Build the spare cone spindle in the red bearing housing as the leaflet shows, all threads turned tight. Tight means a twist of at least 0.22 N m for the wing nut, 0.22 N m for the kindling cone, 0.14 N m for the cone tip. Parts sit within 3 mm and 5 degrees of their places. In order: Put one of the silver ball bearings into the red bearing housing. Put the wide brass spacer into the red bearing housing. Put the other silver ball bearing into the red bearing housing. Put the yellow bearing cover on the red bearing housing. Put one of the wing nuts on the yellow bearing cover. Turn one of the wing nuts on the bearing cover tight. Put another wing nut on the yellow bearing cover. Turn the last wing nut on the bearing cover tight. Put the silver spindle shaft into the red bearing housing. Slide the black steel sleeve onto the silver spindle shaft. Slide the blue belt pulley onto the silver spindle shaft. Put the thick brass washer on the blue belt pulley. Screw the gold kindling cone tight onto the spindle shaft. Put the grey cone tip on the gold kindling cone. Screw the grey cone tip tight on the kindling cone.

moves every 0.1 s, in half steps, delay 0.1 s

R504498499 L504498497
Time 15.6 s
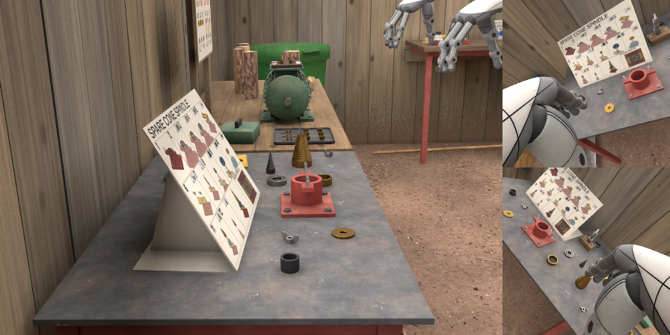C516 R612530649500600500404500472104t509490633i525612635m507613635r489613631e707435680 L610533541500600500596500528104t509510633i525388635m506387635r489387631e666470467

R504502499 L504502497
R504514499e494518501 L502514498e498518502
R502530498e494536501 L502530500e498536502
R502544498e494548501 L502546500e498550502
R502552500e490550502 L502554500e496554503
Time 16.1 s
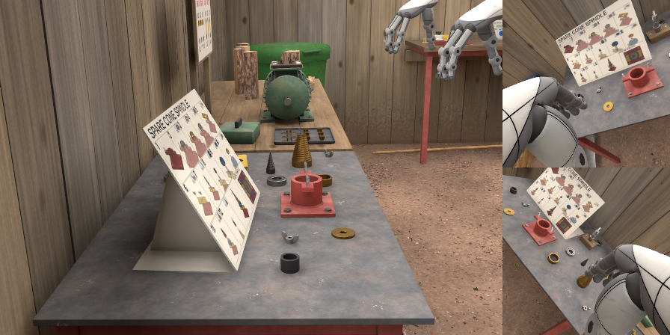C516 R612536649500600500404500472104t509490633i525612635m507613635r489613631e707441680 L610539541500600500596500528104t509510633i525388635m506387635r489387631e666476467

R504552499e490550502 L504554497e496552503
R504544499e494548501 L504546497e498548500
R504540497e496548501 L504540497e498546502
R504542497e494548501 L504542499e498548502
R504542497e494548501 L502542500e498548502
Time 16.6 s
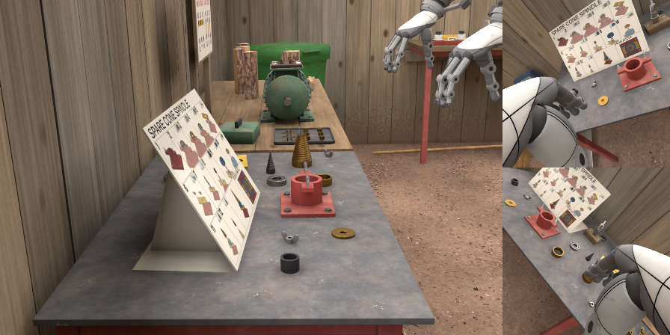C516 R613549649500600500404500472104t509490633i525612635m507613635r489613631e706453680 L610551541500600500596500528104t509510633i525388635m506387635r489387631e666488467

R502542500e494546501 L502542500e498548502
R502536500e498544500 L502536498e500544502
R504524499e502538498 L504526497e500536502
hold
hold
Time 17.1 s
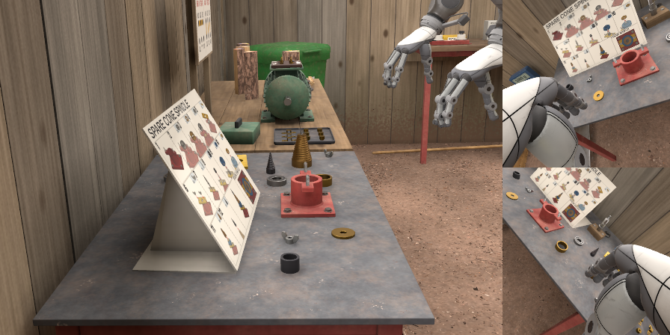C516 R612557649500600500404500472104t509490633i525612635m507613635r489613631e707461680 L610560541500600500596500528104t509510633i525388635m506387635r489387631e666497467

hold
hold
hold
B501498500
B506489501
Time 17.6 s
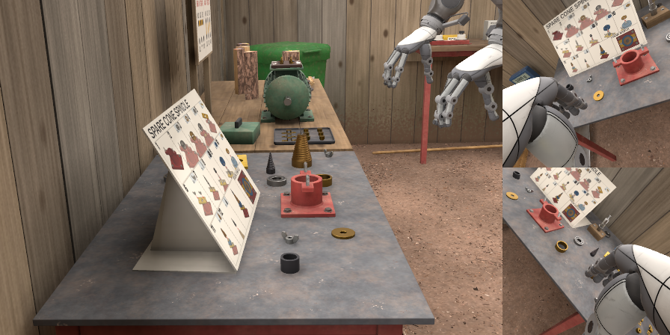C516 R613557649500600500404500472104t509490633i525612635m507613635r489613631e707462680 L610559541500600500596500528104t509510633i525388635m506387635r489387631e666497467

B512477501
B516470502
B514473501
hold
B502496500
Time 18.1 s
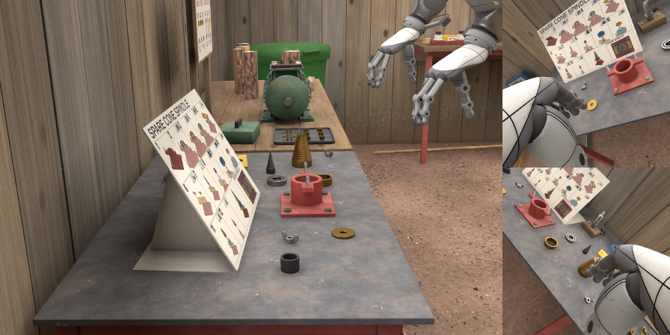C516 R602559659501600499404501472104t509490633i525612635m507613635r489613631e698462689 L600560551501600499596499528104t509510633i525388635m506387635r489387631e658497476

B500500500
B500499500
B501498500
B502496500
B503494500
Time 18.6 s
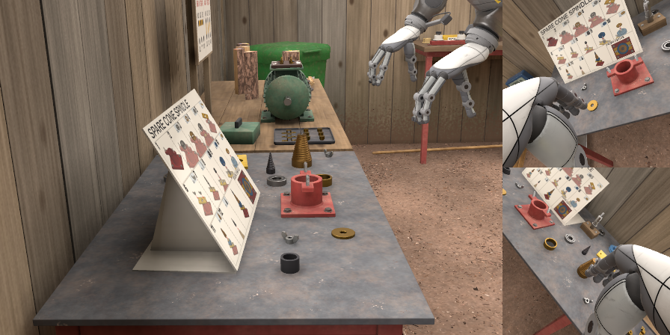C516 R603557659500600500404500472104t509490633i525612635m507613635r489613631e697462690 L601560550500600500596500528104t509510633i525388635m506387635r489387631e657497476

B503494501
B503494501
B503493501
B504492500
B504492500
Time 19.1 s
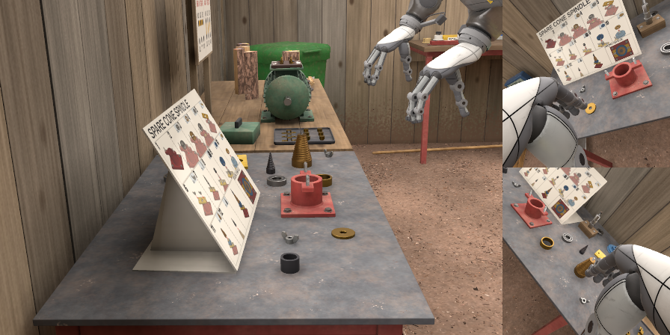C516 R601557660500600500404500471104t509490633i525612635m507613635r489613631e695462692 L599559552500600500596500529104t509510633i525388635m506387635r489387631e655497478

B505492500
B505491501
B505490501
B505490500
B505490500
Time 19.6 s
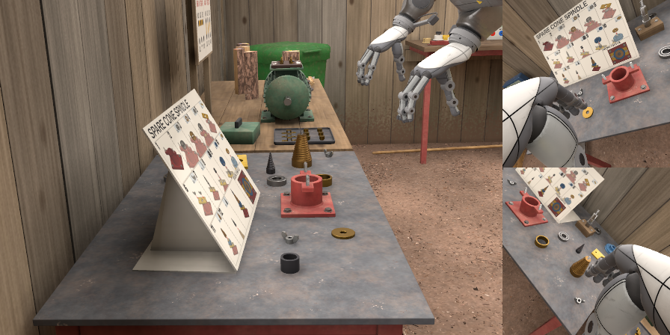C516 R597557664500600500404500471104t509490633i525612635m507613635r489613631e691462695 L595559555500600500596500529104t509510633i525388635m506387635r489387631e652497482

B505490500
B505490501
B505490501
B505490501
B505490500
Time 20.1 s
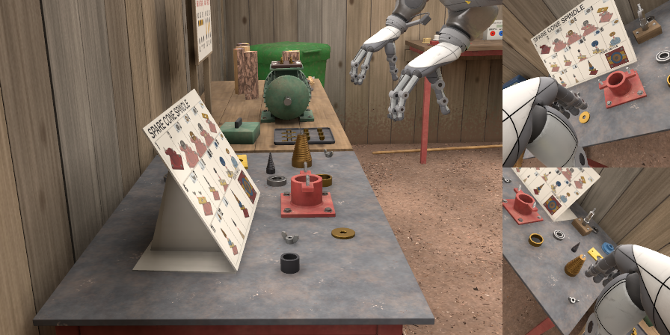C516 R592557668500600500404500471104t509490633i525612635m507613635r489613631e687462699 L591559559500600500596500529104t509510633i525388635m506387635r489387631e648497486

B505490500
B505490500
B505491501
B505492501
B504492501
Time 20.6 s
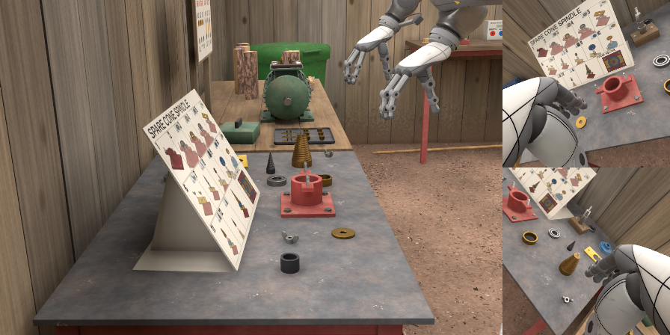C516 R588557672500600500404500471104t509490633i525612635m507613635r489613631e683462703 L587559563500600500596500529104t509510633i525388635m506387635r489387631e644497490

B504492500
B503493500
B503494500
B503495500
B503495500
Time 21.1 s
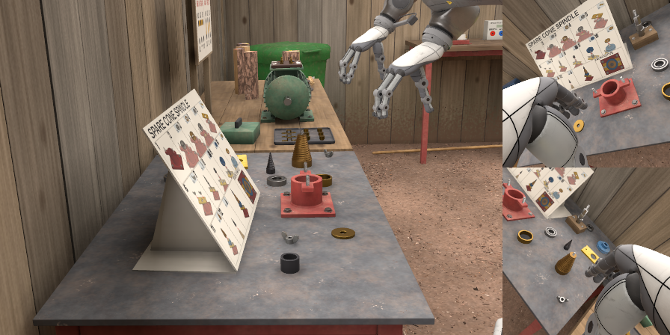C516 R585557675500600500404500471104t509490633i525612635m507613635r489613631e680462706 L585559566500600500596500529104t509510633i525388635m506387635r489387631e641497493

hold
B501497501
hold
B501498500
L502498500
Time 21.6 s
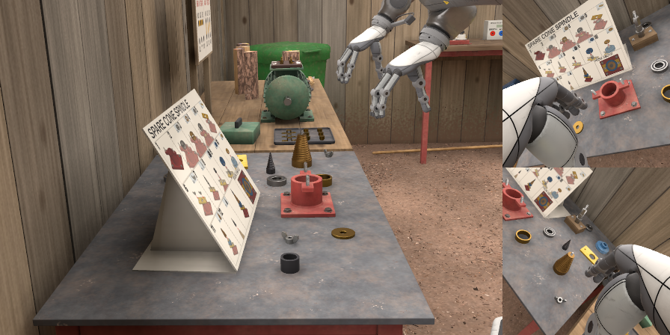C516 R584557675500600500404500471104t509490633i525612635m507613635r489613631e678462707 L584559567500600500596500529104t509510633i525388635m506387635r489387631e640497494

hold
hold
hold
hold
hold
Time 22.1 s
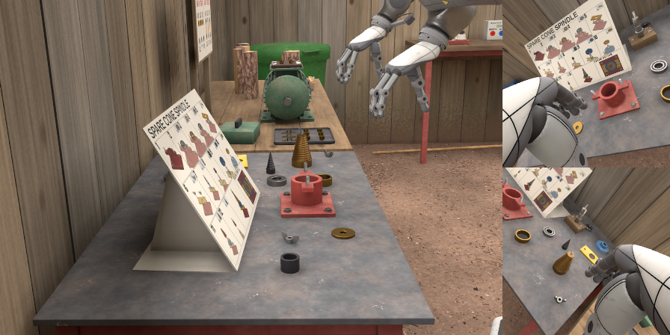C516 R584557676500600500404500471104t509490633i525612635m507613635r489613631e678462708 L583559567500600500596500529104t509510633i525388635m506387635r489387631e640497494

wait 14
R502496500
R498492498499500504500
R490484500497498509500
R482474501496498511500e501508508
R474466502496498515500e501506508
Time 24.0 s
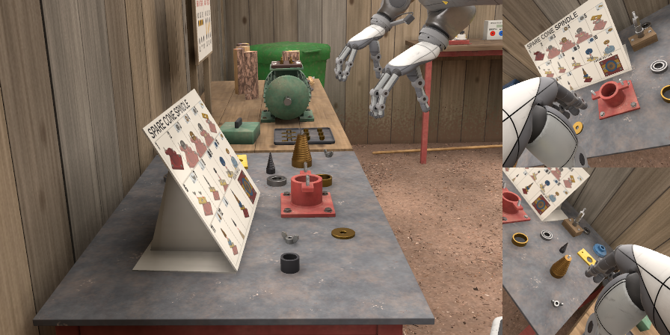C516 R582555676497600498405496470104t509490633i525612635m507613635r489613631e679463709 L583559567500600500596500529104t509510633i525388635m506387635r489387631e640497494

R466460505497498519500e504510512
R461452510496500525500e507518519
R456446517496502527500e509520521
R454440526497502529500e510522523
R451438536499504531500e508526525
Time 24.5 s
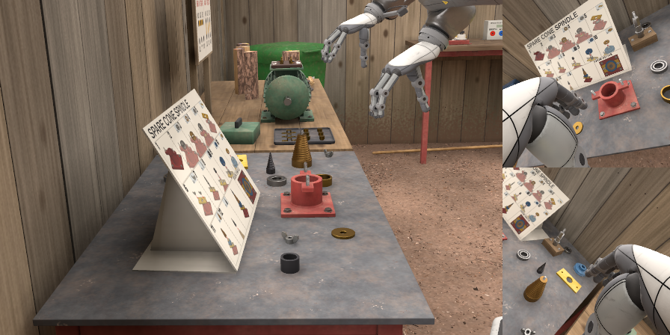C516 R570542679476597494408475470104t509490633i525612635m507613635r489613631e682466713 L583559567500600500596500529104t509510633i525388635m506387635r489387631e640497494

R452436550503510530500
R453438560505514530500
R457444572506516527500e505538530
R463456581510518523500e503542532
R470474590512520514500e499542529
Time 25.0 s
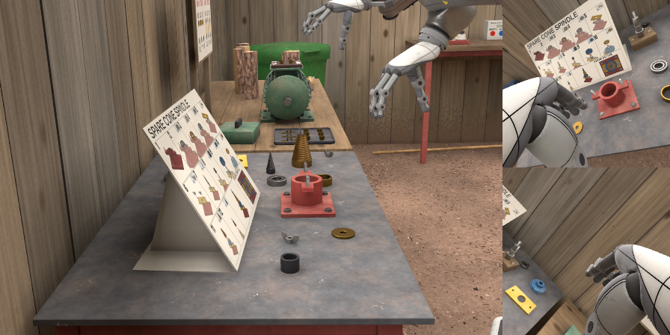C516 R558529694455589500413456478104t509490633i525612635m507613635r489613631e685472718 L583559567500600500596500529104t509510633i525388635m506387635r489387631e640497494

R480490590513520506500e494542527
R490508587514518498500e492544528
R498526577514516488500e488544526
R506548564513510478500e482544523
R514564550513504469500e477544522
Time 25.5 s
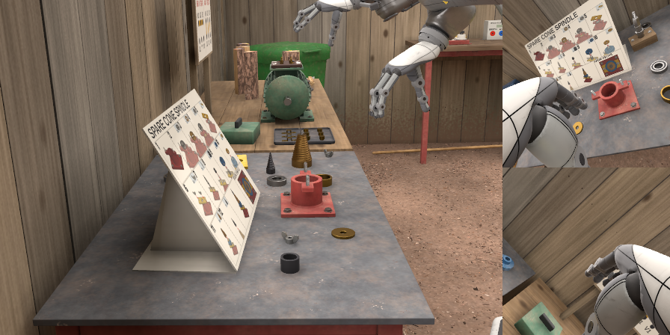C516 R553530716457589516410459486104t509490633i525612635m507613635r489613631e685481725 L583559567500600500596500529104t509510633i525388635m506387635r489387631e640497494

R520574547518496463500e471546521
R524580547523490458500e462546516
R528582538523482452500e456546513
R531578517518470448500e448536506
R533566493514458447500e443528501
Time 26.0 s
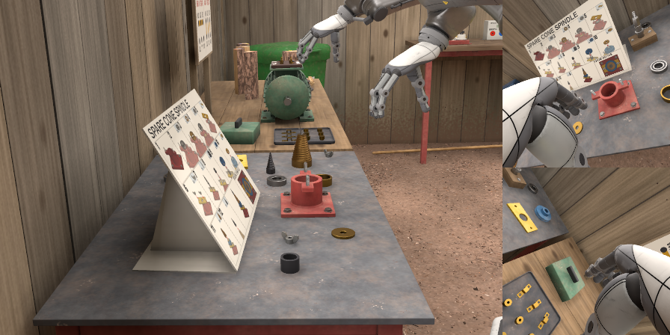C516 R560553729491595530404500471104t509490633i525612635m507613635r489613631e676494729 L583559567500600500596500529104t509510633i525388635m506387635r489387631e640497494

R536556474508448450500e443524497
R536540458503440455500e444520495
R536526446497434460500e444514491
R532510438492430465500
R532498436487428470500
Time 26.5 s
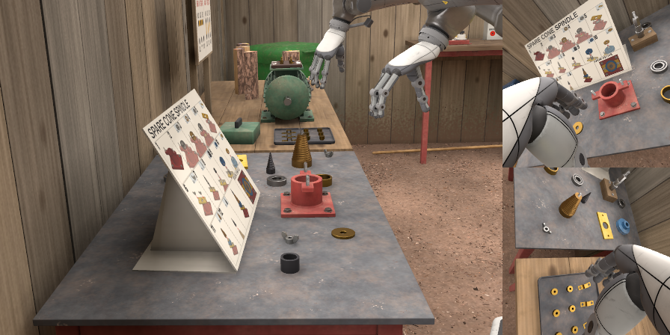C516 R569563720510594533434531432104t509490633i525612635m507613635r489613631e667498729 L583559567500600500596500529104t509510633i525388635m506387635r489387631e640497494

R528486435482428477500
R526476435479428481500e452492479
R524468437478432487500e458484479
R521460442476436492500e460482478
R520460448477442494500e464482478
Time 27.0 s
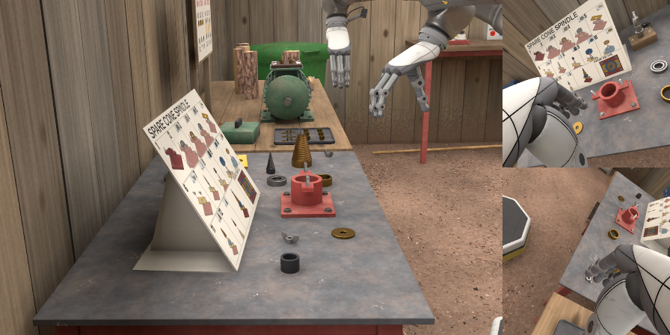C516 R576557702506597522498522402104t509490633i525612635m507613635r489613631e655496724 L583559567500600500596500529104t509510633i525388635m506387635r489387631e640497494

R517462453475448498500e468482479
R516462459478454500500e475484482
R515466465480460501500e477486483
R512470472484468501500e479488485
R511476478486476500500e481486485
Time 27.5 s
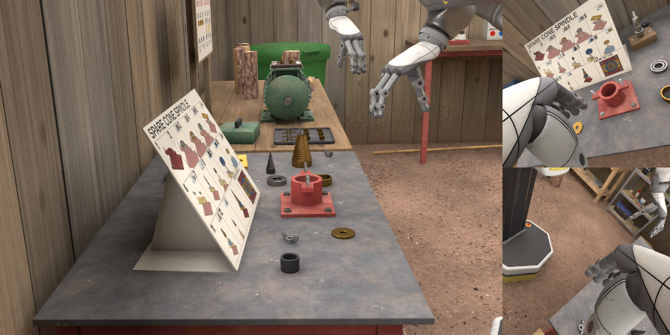C516 R578550692501600506535505406104t509490633i525612635m507613635r489613631e651493721 L583559567500600500596500529104t509510633i525388635m506387635r489387631e640497494

R508482485490484502500e486488488
R507488491494492501500e491496493
R505494495498496500500
R504498499
hold
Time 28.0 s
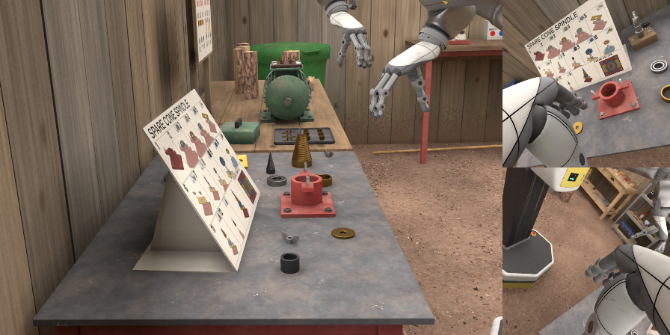C516 R579547689500600500545500411104t509490633i525612635m506613635r489613631e650491720 L583559567500600500596500529104t509510633i525388635m506387635r489387631e640497494

hold
hold
hold
R504496497
R506494497
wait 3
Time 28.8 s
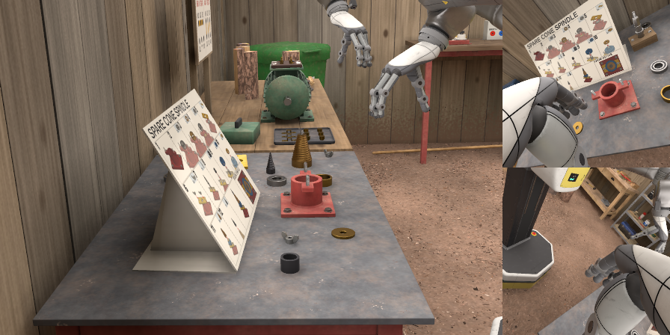C516 R580546689500600500545500410104t509490633i525612635m506613635r489613631e650491720 L583559567500600500596500529104t509510633i525388635m506387635r489387631e640497494

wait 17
L504508526500494500500
L507520556500488500500
L509532592500480500500
L510538612500476502500
L512542622500474502500
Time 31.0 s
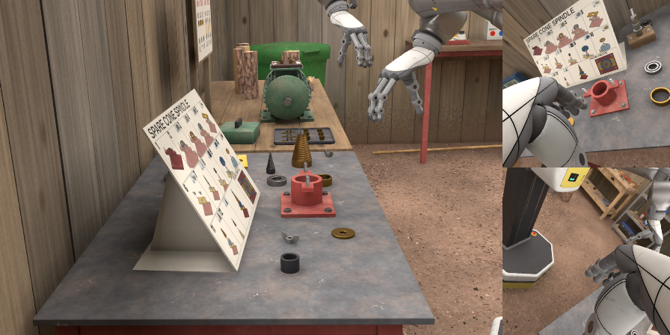C516 R580547689500600500544500410104t509490633i525612635m506613635r489613631e650491720 L584565584501600500591500541104t509510633i525388635m506387635r489387631e634499512

L511542620500474502500
L512538608500476500500
L511534593500480500500
L507526570500486502500
L506518550500490502500
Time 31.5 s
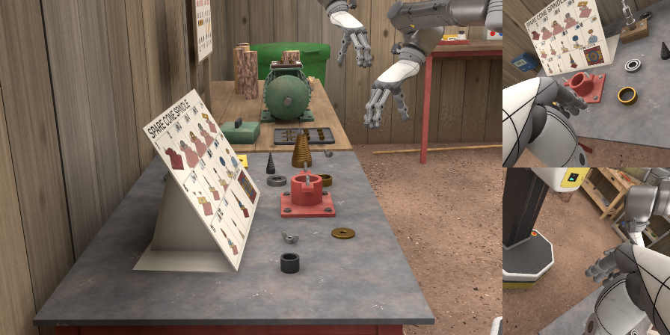C516 R580546689500600500545500410104t509490633i525612635m506613635r489613631e650491720 L586575608501600500582499557104t509510633i525388635m506387635r489387631e632505539

L504506526
L503500508
L502498498502500502500
hold
hold
